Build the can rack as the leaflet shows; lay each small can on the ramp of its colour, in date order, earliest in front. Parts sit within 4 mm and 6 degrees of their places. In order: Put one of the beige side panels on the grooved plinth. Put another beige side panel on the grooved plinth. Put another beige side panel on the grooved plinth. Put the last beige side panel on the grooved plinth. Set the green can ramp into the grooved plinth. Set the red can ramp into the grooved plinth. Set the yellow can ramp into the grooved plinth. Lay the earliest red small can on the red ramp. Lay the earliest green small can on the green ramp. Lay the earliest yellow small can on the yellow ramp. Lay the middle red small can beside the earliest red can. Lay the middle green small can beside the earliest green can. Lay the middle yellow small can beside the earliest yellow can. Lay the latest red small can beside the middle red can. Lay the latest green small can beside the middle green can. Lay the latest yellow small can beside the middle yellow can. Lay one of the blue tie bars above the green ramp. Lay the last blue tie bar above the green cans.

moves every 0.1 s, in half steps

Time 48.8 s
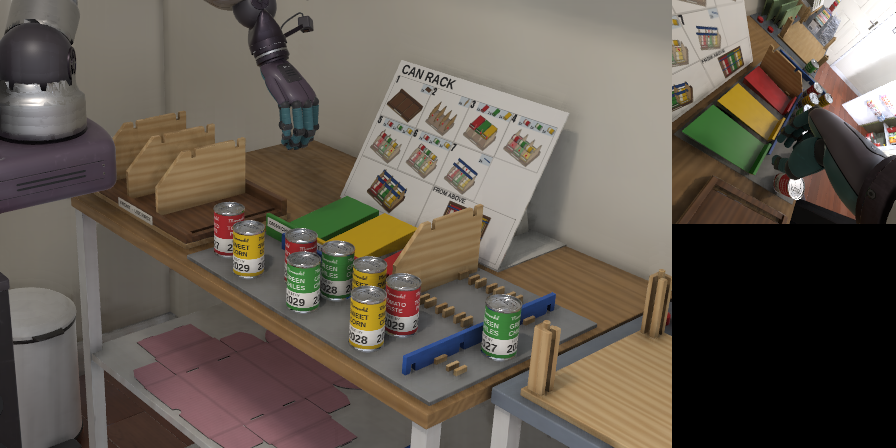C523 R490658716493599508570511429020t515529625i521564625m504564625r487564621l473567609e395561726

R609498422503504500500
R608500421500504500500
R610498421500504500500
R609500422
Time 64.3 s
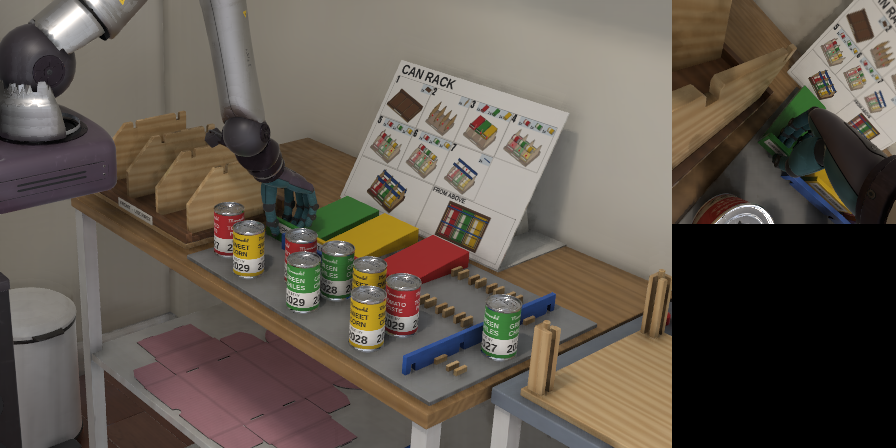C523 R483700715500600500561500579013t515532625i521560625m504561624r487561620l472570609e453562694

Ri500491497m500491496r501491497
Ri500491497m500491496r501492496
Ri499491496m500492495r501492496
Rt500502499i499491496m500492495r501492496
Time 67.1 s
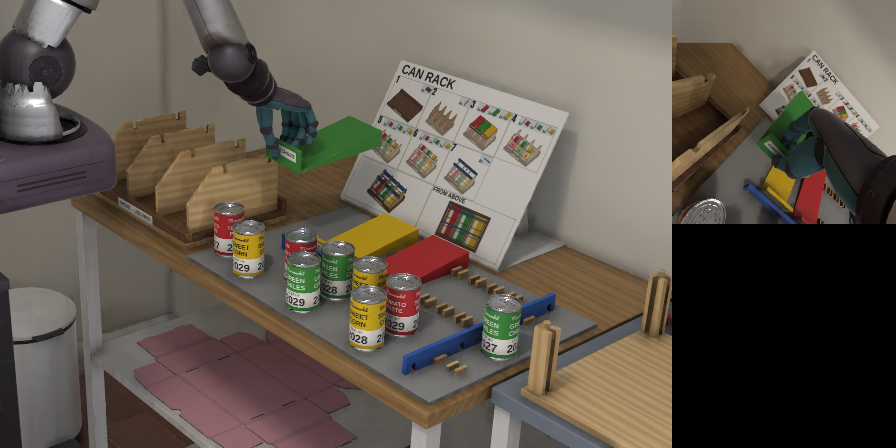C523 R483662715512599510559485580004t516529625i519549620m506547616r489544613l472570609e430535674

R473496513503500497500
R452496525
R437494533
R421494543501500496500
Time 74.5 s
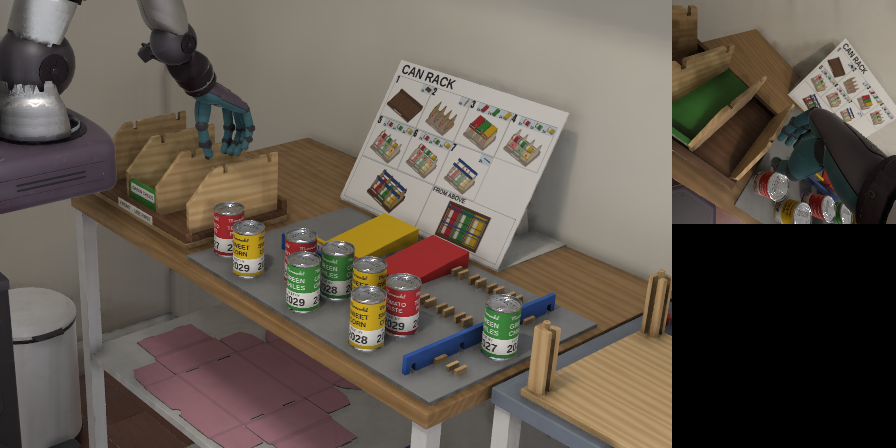C523 R456665716499600494566505575026t515526625i521567626m504567625r487568621l472570609e416530676

R601500429493506508500
R600498430495506506500
R598500432495506506500
R600498430495508506500
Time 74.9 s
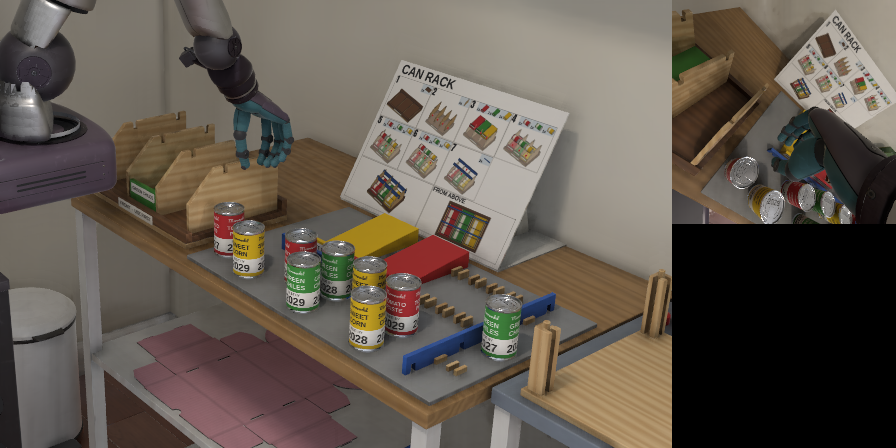C523 R473665705494599490568511572026t515526625i521567626m504567625r487568621l472570609e429532662

R601498429495508506500
R606498425495508506500
R611498424496508507500
R613498421495508509500e556562380
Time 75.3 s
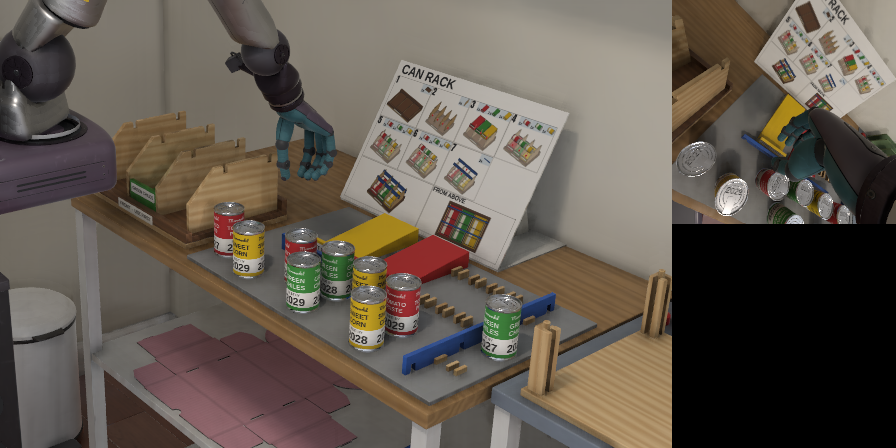C523 R492665692489599488571516569026t515526625i521567626m504567625r487568621l472570609e440538642

R614498419495508509500
R614498419493506508500
R613500421493506508500
R605518427493506508500
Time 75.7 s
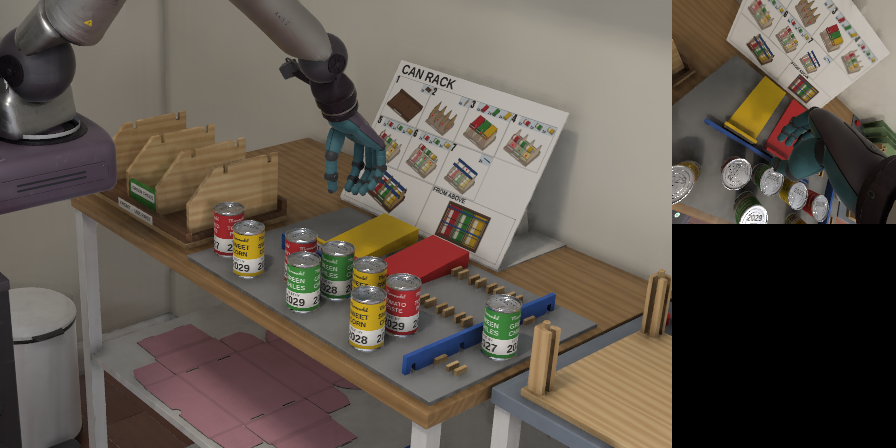C523 R512665678483597485572523565026t515526625i521567626m504567625r487568621l472570609e449550625

R593542435495506506500
R563576457496504505500
R532598478
R508594494
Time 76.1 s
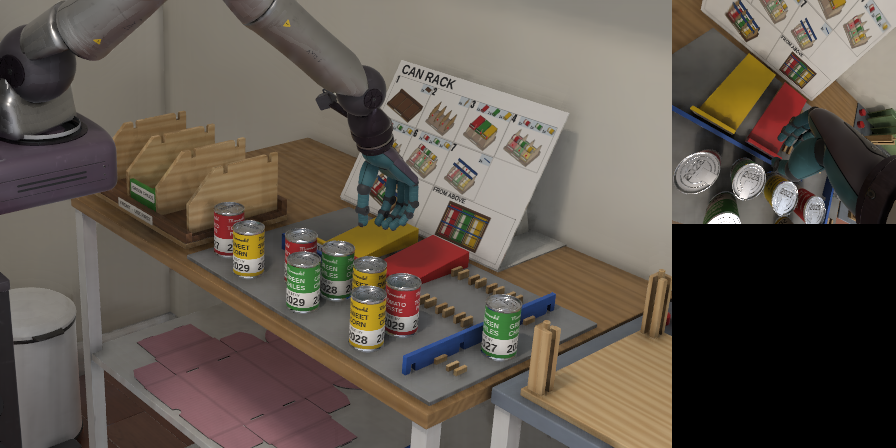C523 R523678671479596483573527563026t515526625i521567626m504567625r487568621l472570609e458562622

R498574499
R497544500
hold
hold
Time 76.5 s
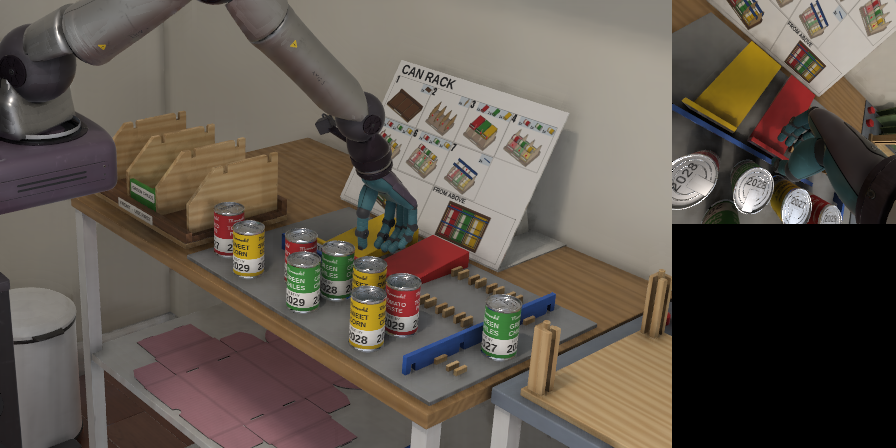C523 R523686671480596483573526563026t515526625i521567626m504567625r487568621l472570609e463567623

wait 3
R496498502
hold
R496498502
hold
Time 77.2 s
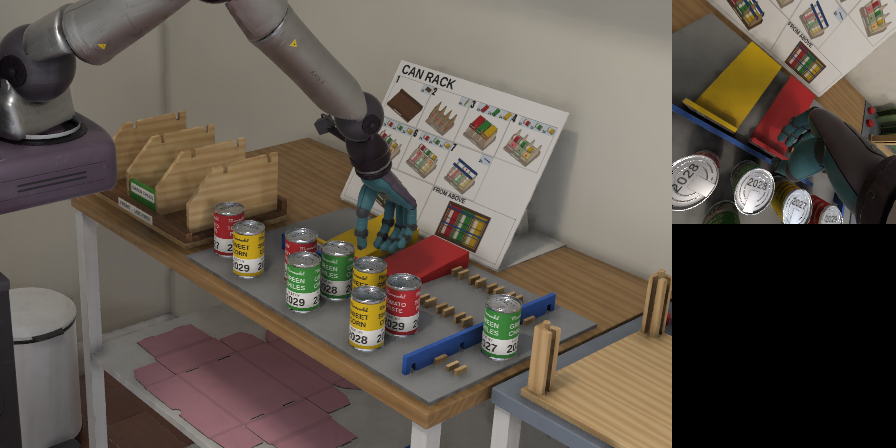C523 R522686671480597483573526563026t515526625i521567626m504567625r487568621l472570609e463567624

hold
R497514500e505512497
R497528500
R497542500
R497542500
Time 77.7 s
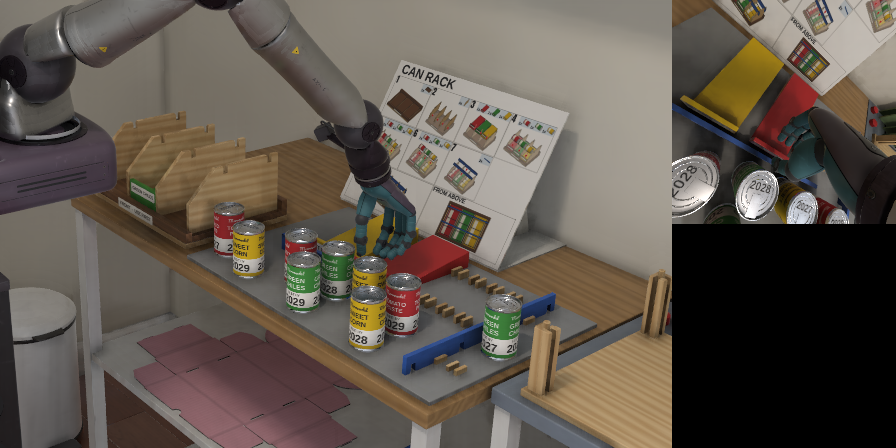C523 R522690671480596483573526563026t515526625i521567626m504567625r487568621l472570609e464570624

R500536503
R505528507
R512518513
R518508518
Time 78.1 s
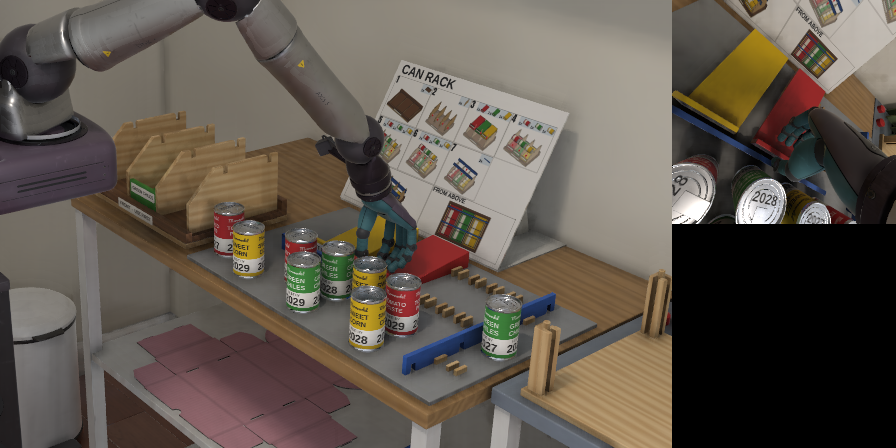C523 R523696672480596483573526563026t515526625i521567626m504567625r487568621l472570609e467574625

R523500520
R521496521
R512490513
R502484504
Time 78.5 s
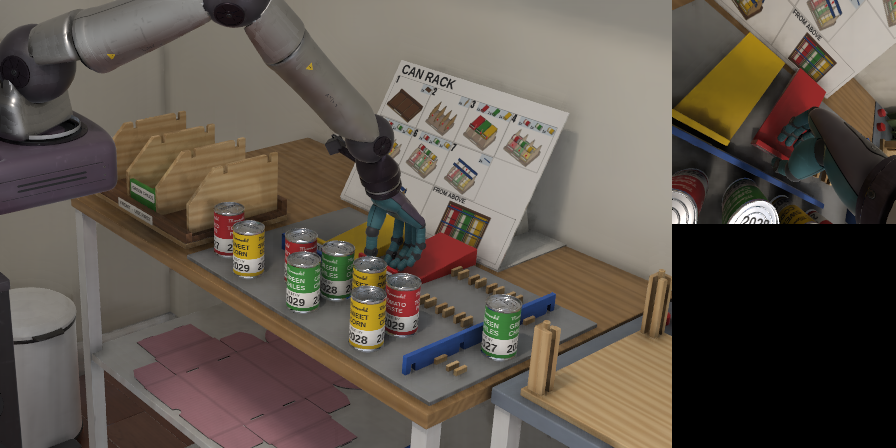C523 R527696675480596483573526563027t515526625i521567626m504567625r487568621l472570609e469576628

R494484498
hold
hold
hold
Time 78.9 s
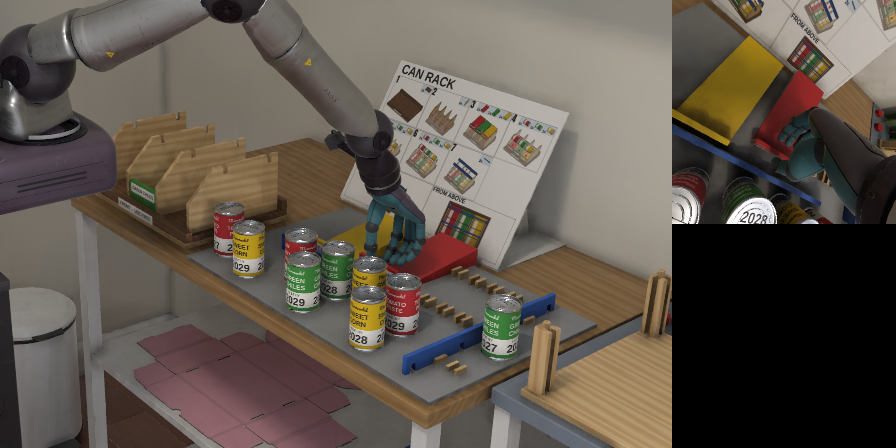C523 R527694675480597483573526563027t515526625i521567626m504567625r487568621l472570609e468574627

R496500499509494492500
R490500499516484485500
R483504498527474475500
R482508500530470471500
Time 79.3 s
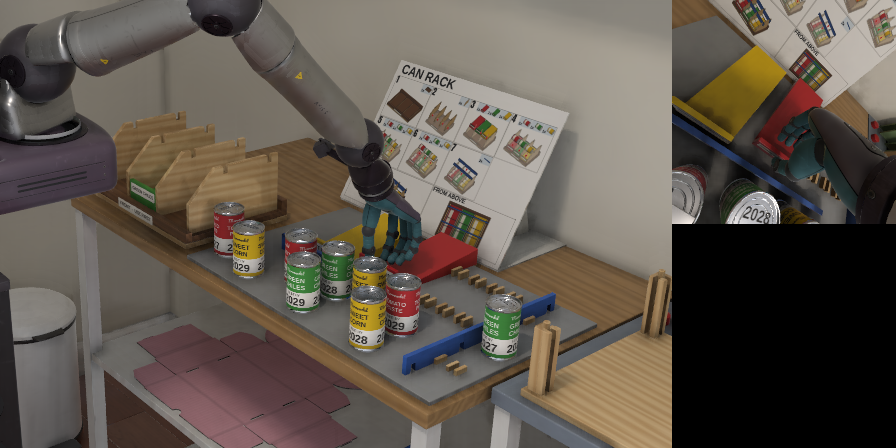C523 R525695675491599491568513572027t515526625i521567626m504567625r487568621l472570609e466577619

R486522498525476477500
R493532499516486485500
R496528502
hold
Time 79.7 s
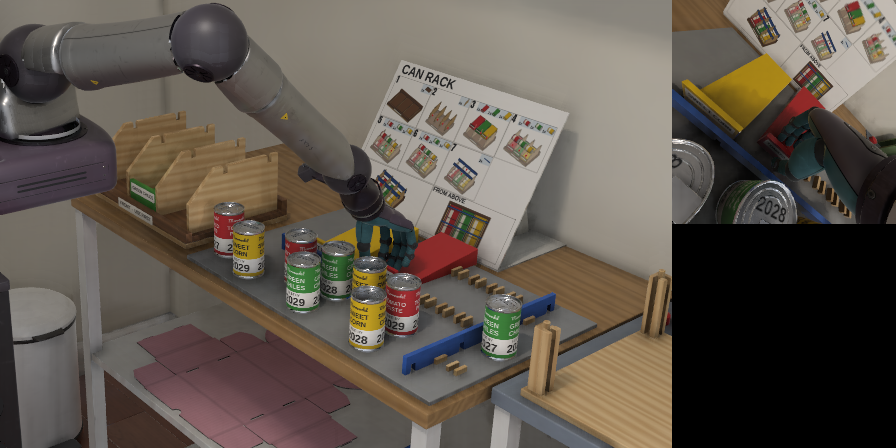C523 R525700676500600500562500578027t515526625i521567626m504567625r487568621l472570609e463589606

R497504500
hold
hold
Rt501508500i500494500m500495501r500495501
Ri501490498m500491497r500491497
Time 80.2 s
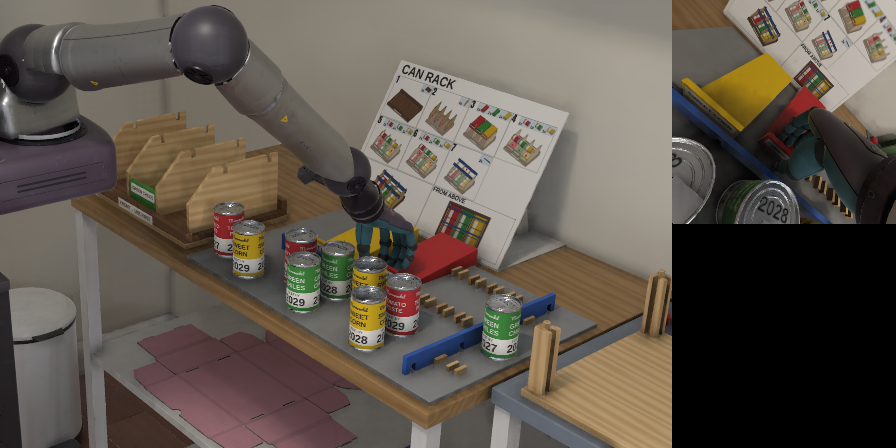C523 R525700676500600500562500578024t515527625i521566626m504566625r487567622l472570609e463589606

Ri501490498m500491497r500491497
Rt500503500i500491497m500491496r500491497
Ri499491497m501491496r501491496
Ri499491496m501492495r501492496
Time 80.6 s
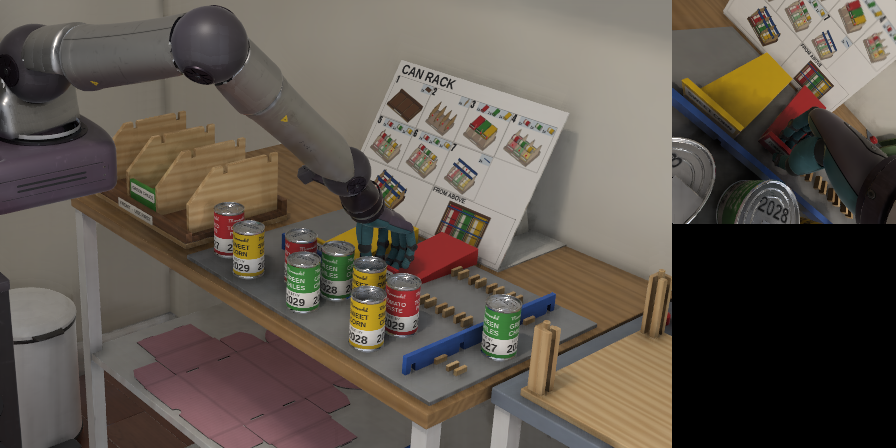C523 R525700676500600500562500578007t516533625i521555623m504554621r488555618l472570609e463589606

Rt500503499i499491496m501492495r501492496
Rt500505498i500492496m500492495r501493497
Rt500508497m500492494r501494498
Rt500511496m501492494
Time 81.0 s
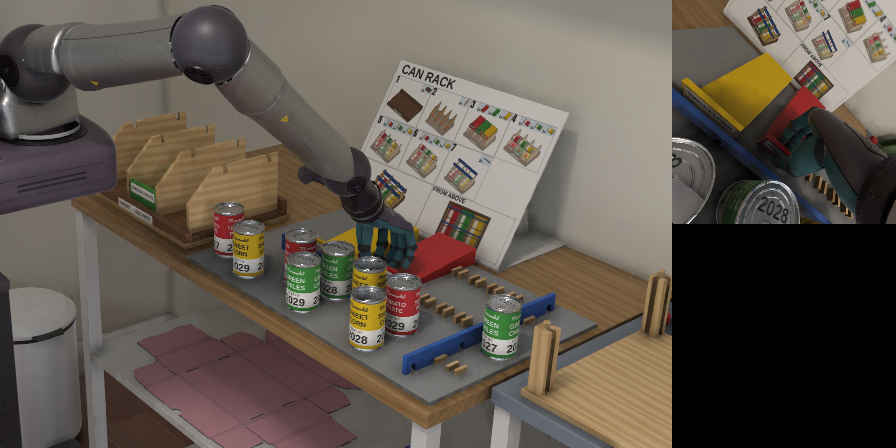C523 R525700676500600500562500578004t515530625i521550621m505547617r489545614l472570609e463589606

Rt501515496r500498499
Rt501517496m500493494r500497498
hold
R497496500
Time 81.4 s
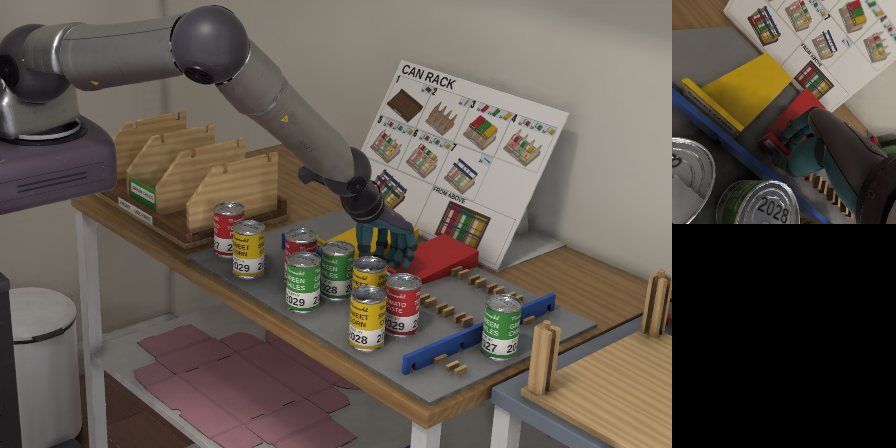C523 R525700676500600500562500578003t516531625i522551621m505547616r489544613l472570609e463589606

R497484500
R497468500
R497448500503500497500
R496432499505500494500t498505499m500494497r501500500
